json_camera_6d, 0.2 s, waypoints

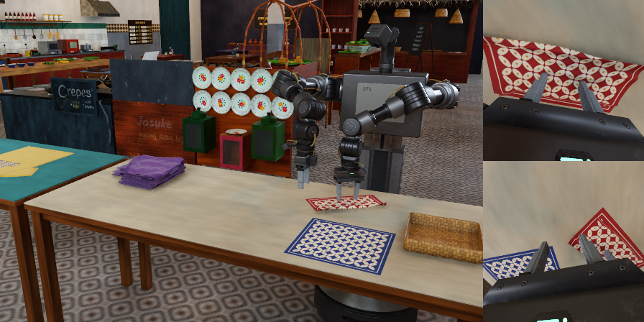R 239 84 1702, 0 96 29, 44 -26 86, 59. L 426 145 1784, 0 96 30, -99 5 -16, 60. Base. Camera 689, 0 -96 -29
{"right": {"position": [0.239, 0.084, 1.702], "rotation": [-0.896, -0.130, 0.424, 0.444, -0.257, 0.859], "gripper": 0.059}, "left": {"position": [0.426, 0.145, 1.784], "rotation": [0.165, 0.292, -0.942, -0.986, 0.048, -0.158], "gripper": 0.060}, "base": [0.000, 0.000, 0.000]}

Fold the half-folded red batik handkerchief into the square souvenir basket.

{"right": {"position": [0.240, 0.085, 1.702], "rotation": [-0.900, -0.129, 0.416, 0.436, -0.257, 0.862], "gripper": 0.059}, "left": {"position": [0.427, 0.155, 1.787], "rotation": [0.180, 0.288, -0.941, -0.984, 0.059, -0.170], "gripper": 0.060}, "base": [0.000, 0.000, 0.000]}
